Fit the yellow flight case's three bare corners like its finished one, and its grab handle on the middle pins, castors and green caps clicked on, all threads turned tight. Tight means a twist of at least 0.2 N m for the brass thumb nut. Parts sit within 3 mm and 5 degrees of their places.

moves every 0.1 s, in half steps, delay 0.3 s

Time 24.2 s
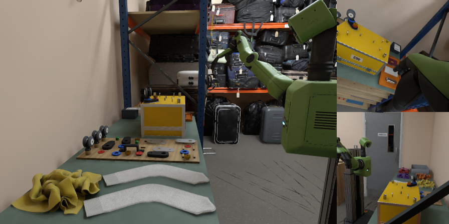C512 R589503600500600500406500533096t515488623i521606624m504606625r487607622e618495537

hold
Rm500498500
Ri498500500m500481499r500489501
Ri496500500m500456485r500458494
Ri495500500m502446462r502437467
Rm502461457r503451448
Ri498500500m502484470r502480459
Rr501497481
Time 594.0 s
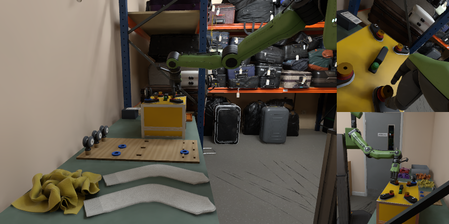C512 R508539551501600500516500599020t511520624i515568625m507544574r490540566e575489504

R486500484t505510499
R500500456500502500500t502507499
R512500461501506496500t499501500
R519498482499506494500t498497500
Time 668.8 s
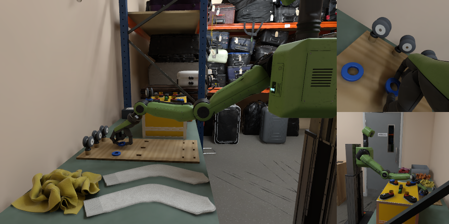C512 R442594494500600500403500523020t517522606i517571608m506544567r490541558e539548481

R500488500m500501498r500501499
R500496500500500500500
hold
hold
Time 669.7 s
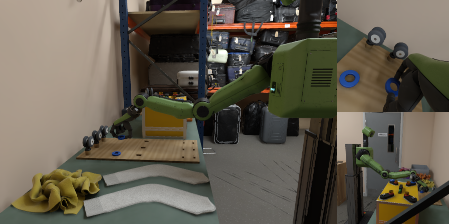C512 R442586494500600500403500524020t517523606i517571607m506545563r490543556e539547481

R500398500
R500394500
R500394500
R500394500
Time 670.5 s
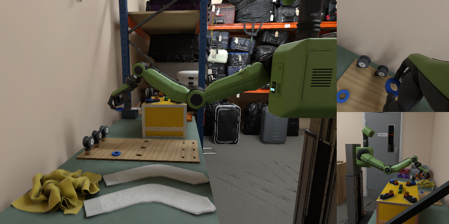C512 R442548494500600500403500524020t517523606i517571607m506545563r490543556e532534482

R501402506
R503416519498504500500t499505498r500501499
R510444546498512500500
R518474571496520499500
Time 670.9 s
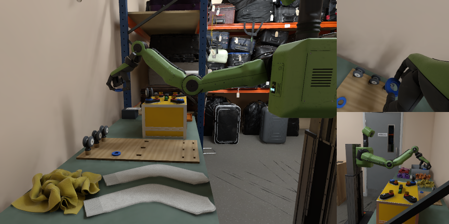C512 R442523495500600499403500524020t517523606i517571607m506545563r490543556e526515483

R525496591496526499500
R528506599496528499500
R532510600496528499500
R538510598496528499500
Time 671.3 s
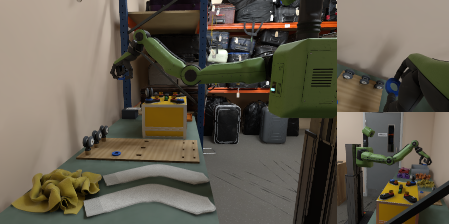C512 R445515506500600497406501534020t516523606i517571607m506545563r490544555e526509488

R542508599498528500500
R544506599498528500500
R549504596498530500500
R551504592498530500500
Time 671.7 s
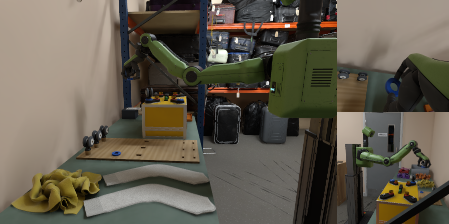C512 R452517527499600494416503553020t516523606i517571607m506545563r490544555e530510499

R555502593500530500500
R558500589500528502500
R560498587500530502500
R564498586500530502500
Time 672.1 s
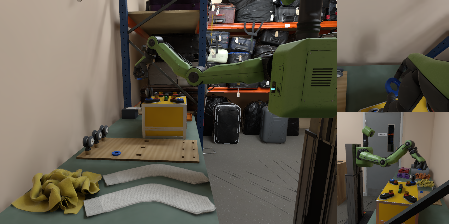C512 R463518548498600492429504571020t516523606i517571607m506545563r490544555e536511510

R567496584500528502500
R569494581500528502500
R572492577502530502500
R574490575502530502500
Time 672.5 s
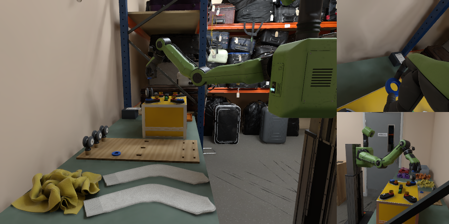C512 R476517567494600493447503585020t516523606i517571607m506545563r490544555e543512520

R576490574502528502500
R579488570502528502500
R579486566504530503500
R582482564504530503500
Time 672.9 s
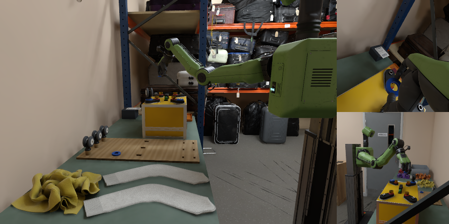C512 R491515585491599495467502594020t516523606i517571607m506545563r490544555e551511529

R584482561504528503500
R583486556504528503500t501505499
R568504544502526500500
R552528534501522494500
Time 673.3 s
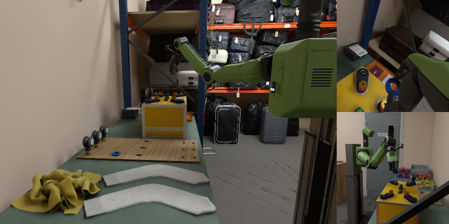C512 R511511601487599500491499600020t516523606i517571607m506545563r490544555e563510538

R528562518500516488500
R507586507498512486500
R498590500496510485500
R498576498497506490500
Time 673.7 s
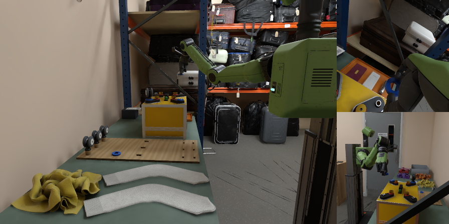C512 R522515609490599502506498600020t517522607i517571607m506545563r490544555e569510542

R500548498499504494500
R502524498499502496500
R502508498
hold
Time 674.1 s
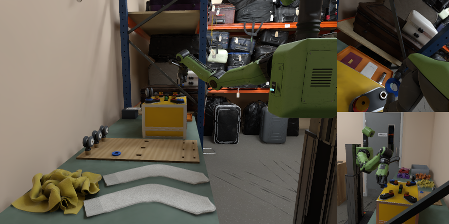C512 R523533609499600501512500599020t517522607i517571607m506545563r490544555e571518541

hold
hold
R500500500
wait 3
R500504498500502500500
R498510498500504500500
R498522498500506500500
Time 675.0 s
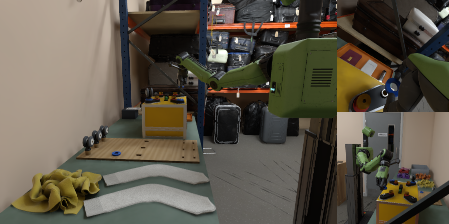C512 R523535609500600500513500599020t517522607i517571607m506545563r490544555e571519541

R498530500500508500500
R500530500500508500500
R500528498500508500500
R500524498500506500500
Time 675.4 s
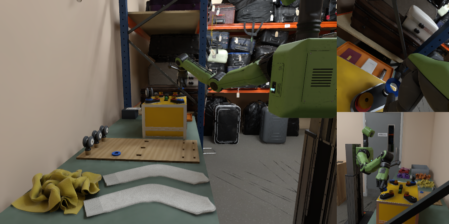C512 R523538609500600500516500599020t517522607i517571607m506545563r490544555e571520541

R500520500500504500500
R500512500
R498506498500502500500
R500502498
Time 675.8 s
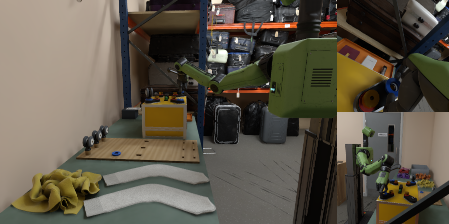C512 R523544609500600500521500598020t517522607i517571607m506545563r490544555e571523540

hold
hold
hold
hold
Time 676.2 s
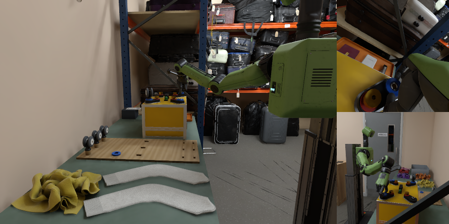C512 R523546609500600500523500597020t517522607i517571607m506545563r490544555e571524540

Rt500503499i500497499
Rt499500500i500499500
Rt500498500i500501500
Rt500497500i500502500
Rt500496500i500504500
Rt499495500i499506499m500499503r500499502
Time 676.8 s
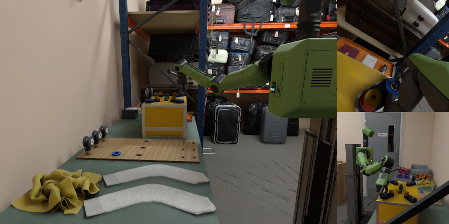C512 R523546609500600500523500597021t516522607i517571608m506545563r490544555e571524540

Ri499504500m500500506r500499505
Rm500500506r500499505
Rm500500506r500499505
Rm500499505r500499505
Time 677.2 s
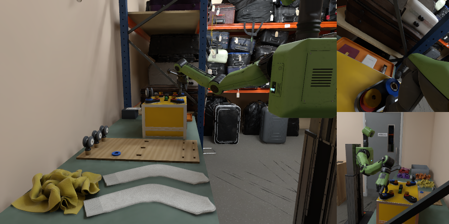C512 R523546609500600500523500597027t516518607i516576607m506544564r490543556e571524540

R498498500m500499504r500499504
R498492500500498500500m500500502r500499503
R500480500500496500500
R500464500500492500500m500500501
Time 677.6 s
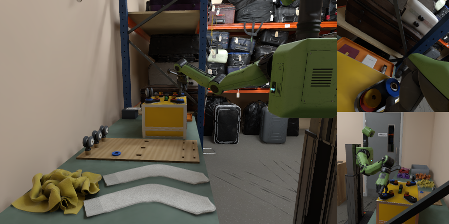C512 R523546609500600500523500597030t516516607i516578608m506544572r490541563e571524540

R500460498500490500500
R500466498500492500500
R500478500
R500490500500498500500
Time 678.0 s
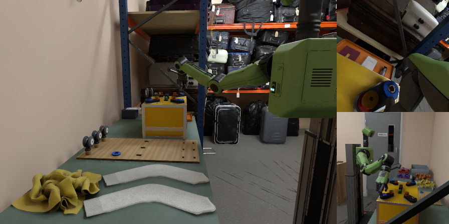C512 R523541609500600500519500598030t516516607i516578608m506543574r490540566e571522540

R500498500
hold
hold
hold
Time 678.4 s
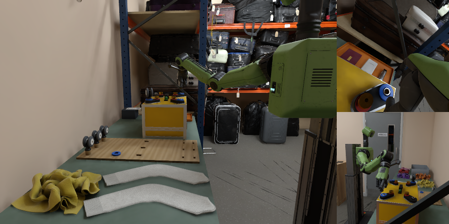C512 R523536609500600500515500599030t516516607i516578608m506543574r490540566e571520541

R500480500502498502500t500499501i500502501
R500460500501496504500
R502452498501496506500t500499501
R502456498501498506500
R502474500
R500492500
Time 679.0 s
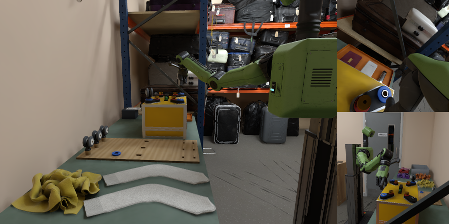C512 R523532609498600500513500599031t516515608i516579609m506543574r490540566e571518541

hold
hold
hold
B500500506
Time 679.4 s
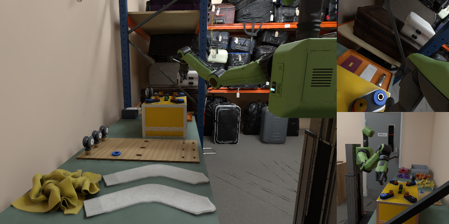C512 R523526609495600501513500599032t515515608i516579609m506543574r490540566e570516541

B500500517
B500500531
R495500495 B500500542
B500500552
B500500560
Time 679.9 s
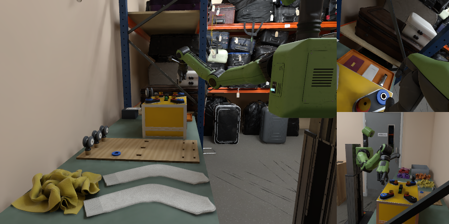C512 R519527607495600501510500599032t515515608i516579609m506543574r490540566e568516540

R500498498 B500500567
R498498498 B500500572
R498500498500498500500 B500500576
B500500577
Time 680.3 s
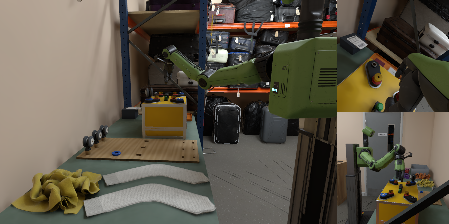C512 R488527585495600500493500600032t515515608i516579609m506543574r490540566e545516527

R500498498 B500500575
B500500573
B500500568
B500500560
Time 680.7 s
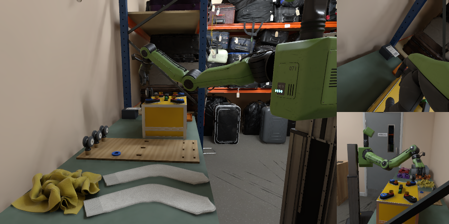C512 R454527550496600499469500595032t515515608i516579609m506543574r490540566e524516506

B500500551
R502500502 B500500542
R501500504 B500500531
B500500519
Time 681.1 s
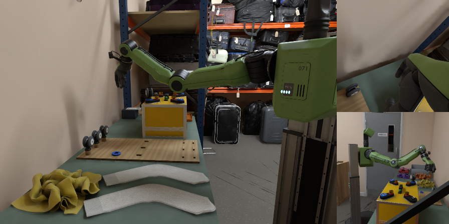C512 R435527518496600498453500588032t515515608i516579609m506543574r490540566e512516490

R502498502
R501498504500502500500
hold
R500500500500500500500
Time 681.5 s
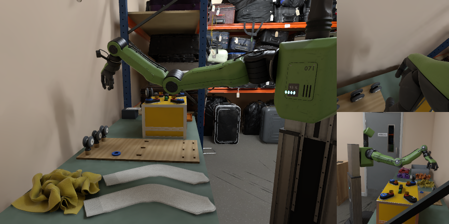C512 R426527499496600498444500583032t515515608i516579609m506543574r490540566e506516479

hold
hold
hold
R500502498
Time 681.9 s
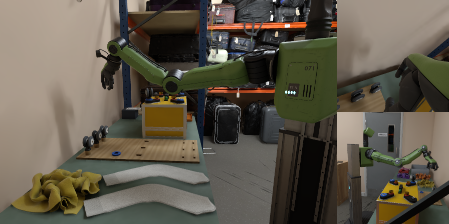C512 R426527499496600498445500583032t515515608i516579609m506543574r490540566e506516479

R499510492
R499522482500502500500
R499546465502506498500
R501570454502508498500
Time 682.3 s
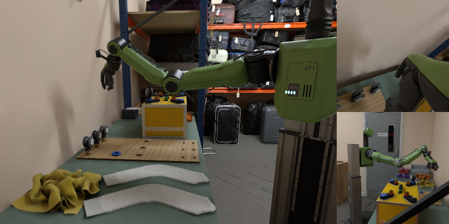C512 R426527499496600498445500583032t515515608i516579609m506543574r490540566e506516479

R505584448502508498500
R510588447502510498500
R515590450500510498500
R521590454500510498500
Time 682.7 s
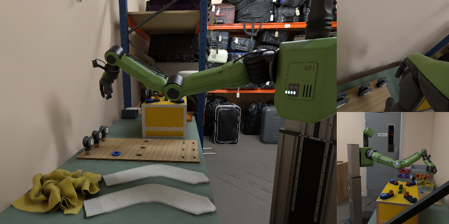C512 R426541490497600500449499586032t515515608i516579609m506543574r490540566e508525476

R526592457500508498500
R532592460500508498500
R535590465500510498500
R537588469498510498500
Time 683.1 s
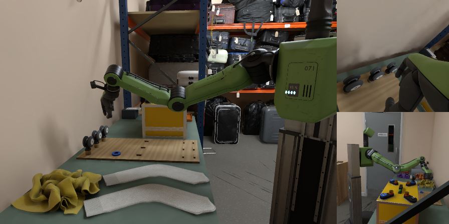C512 R430559481498600500455499589032t515515608i516579609m506543574r490540566e510534474

R532576476498508498500
R525562483
R516544490
R507522497
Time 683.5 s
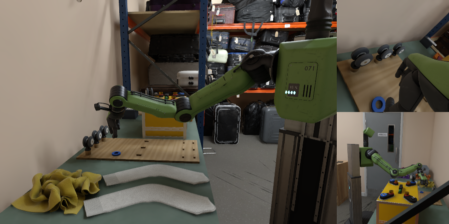C512 R438578473499600501461499592032t515515608i516579609m506543574r490540566e516546473

R500508498
hold
hold
hold
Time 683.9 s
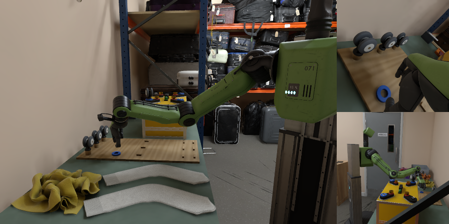C512 R441586472500600500462499593032t515515608i516579609m506543574r490540566e520551472

hold
R500508500
R500518500
R500532500500496500500
R500540500500494500500
R500538500500494500500
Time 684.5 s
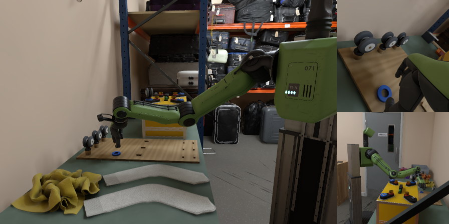C512 R440587472500600500462500593032t515515608i516579609m506543574r490540566e520551472

R500532500500494500500
R500520500
R500512498500498500500
hold
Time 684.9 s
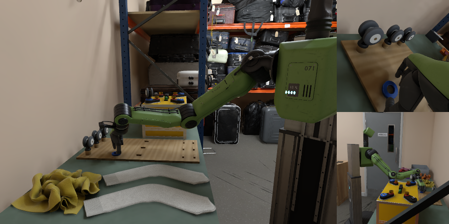C512 R440595472500600500459500591032t515515608i516579609m506543574r490540566e522553472

hold
R500504500i500499501
hold
Rt500499501
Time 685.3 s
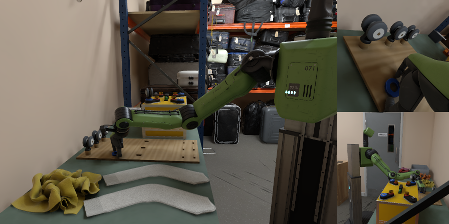C512 R440598472500600500457500590031t515515608i516580608m506543574r490540566e522554472

hold
hold
Rt501505498i501495499
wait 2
Rt500505500i500495500
Ri500495500
Ri500495500
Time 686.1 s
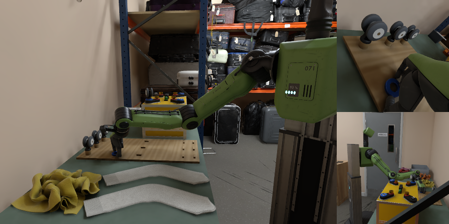C512 R440598472500600500457500590027t516518607i516577608m506543574r490540566e523554472

Rt501501500i501495500
Rt500498499i500498499
Rt500501499i500497499m500500498r500500498
Rt500504498i501495498m500500497r500500497
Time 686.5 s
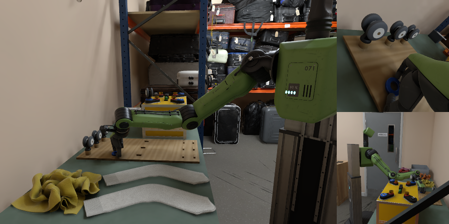C512 R440598472500600500457500590020t516522607i517572608m506543574r490540566e523554472

R500498498m500500497r500500497
R500496498t501506499i501494499m500500497r500500497
R500488500500502500500m500500497r500500497
R498476500500504500500t501506499m500500497r500500497
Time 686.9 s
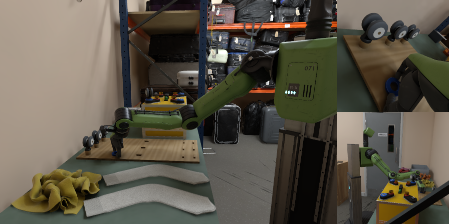C512 R440598472500600500457500590020t516522606i517570607m506543572r490541563e523554472

R498464500500506500500t501507498i501494498m500500497r500501497
R500454500500508500500
R502456500500508500500t500507498m500500497r500501498
R502470500
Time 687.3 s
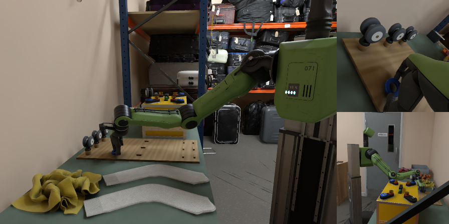C512 R440595471500600500459500591019t517522607i517570607m506543568r490541560e522554472

R500484500500502500500m500500497r500501498
hold
R500498500
Rm500501499
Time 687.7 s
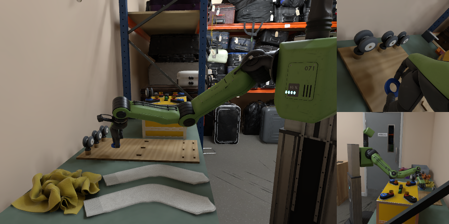C512 R440587471500600500463500593019t517522607i517570607m506543565r490542557e520551472

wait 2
R493490507
R486474516
R476450529
R467432544502500500500
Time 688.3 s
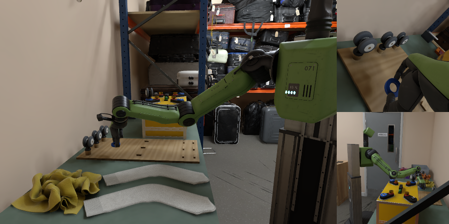C512 R440586472500600500463500593020t517522607i517570607m506544563r490543556e519550472

R464418553
R469414558500500502500
R475414561498502500500
R480416566496502499500
